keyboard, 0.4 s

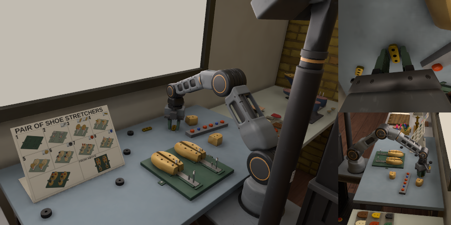R 56 586 1192, 0 100 0, 98 0 -17, 30. Base. Camera 600, 2 40 92, 100 -5 0

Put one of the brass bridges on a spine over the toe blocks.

> f1 x21
